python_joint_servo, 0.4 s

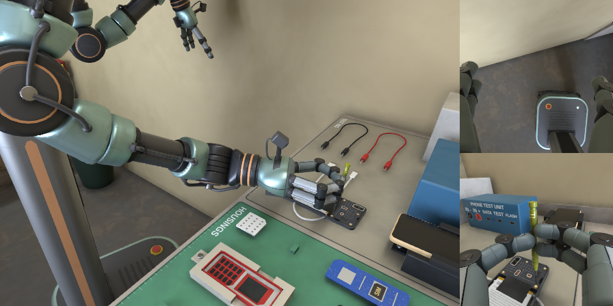R joints -37 15 96 80 55 38, 322 -493 85, 68 -73 -1, -73 -68 2, 0, tips 0 -10 130, 12 6 131, -12 6 131. L joints -4 2 129 1 -103 91, 440 242 161, 37 0 -93, 0 -100 0, 126, tips 0 75 145, 12 -74 147, -12 -74 147. Torso joints 794. Base. Camera -75 -741 398, 47 72 -51, 84 -55 0
right.servo_j([-0.646, 0.267, 1.667, 1.395, 0.967, 0.662])
right.gripper.move(0.000)
right.move_thumb(0.000, -0.010, 0.130)
right.move_index(0.012, 0.006, 0.131)
right.move_middle(-0.012, 0.006, 0.131)
left.servo_j([-0.072, 0.027, 2.257, 0.023, -1.803, 1.587])
left.gripper.move(0.126)
left.move_thumb(0.000, 0.075, 0.145)
left.move_index(0.012, -0.074, 0.147)
left.move_middle(-0.012, -0.074, 0.147)
torso.move(0.794)
base.move(0.000, 0.000, 0.000)

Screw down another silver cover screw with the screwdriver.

right.servo_j([-0.689, 0.320, 1.677, 1.348, 0.919, 0.741])
right.move_thumb(0.000, 0.006, 0.122)
right.move_index(0.012, -0.012, 0.116)
right.move_middle(-0.012, -0.013, 0.112)
